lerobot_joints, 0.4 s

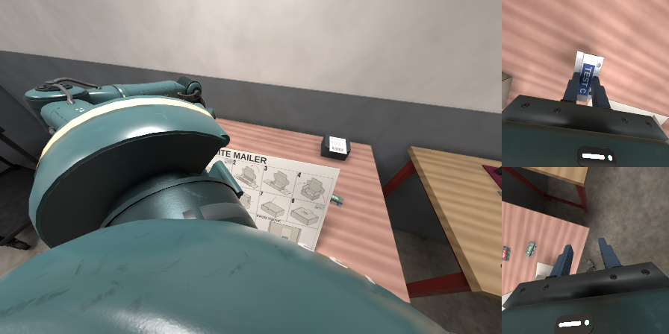R joints 112 35 -104 117 -93 85 101, 438 -127 322, 31 -12 -94, -35 -94 1, 48. L joints 96 117 -108 96 -99 70 30, 216 662 177, 11 12 -99, 76 -64 0, 23. Torso joints 489. Base. Head 58 48. Camera 71 67 615, 35 57 -74, 85 -53 0
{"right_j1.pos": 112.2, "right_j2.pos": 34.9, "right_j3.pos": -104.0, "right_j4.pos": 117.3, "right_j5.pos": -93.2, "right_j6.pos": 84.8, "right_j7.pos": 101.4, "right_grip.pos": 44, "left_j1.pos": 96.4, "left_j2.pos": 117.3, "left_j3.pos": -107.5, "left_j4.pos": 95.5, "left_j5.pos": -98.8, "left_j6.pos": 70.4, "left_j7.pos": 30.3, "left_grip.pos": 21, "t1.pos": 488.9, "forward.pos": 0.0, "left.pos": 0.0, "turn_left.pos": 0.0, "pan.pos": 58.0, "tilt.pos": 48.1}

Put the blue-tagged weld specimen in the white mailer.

{"right_j1.pos": 112.2, "right_j2.pos": 35.0, "right_j3.pos": -103.9, "right_j4.pos": 117.3, "right_j5.pos": -93.1, "right_j6.pos": 84.9, "right_j7.pos": 101.3, "right_grip.pos": 44, "left_j1.pos": 93.4, "left_j2.pos": 137.3, "left_j3.pos": -104.0, "left_j4.pos": 104.3, "left_j5.pos": -97.1, "left_j6.pos": 70.3, "left_j7.pos": 8.7, "left_grip.pos": 0, "t1.pos": 488.4, "forward.pos": -0.1, "left.pos": 0.1, "turn_left.pos": 0.0, "pan.pos": 58.0, "tilt.pos": 48.1}
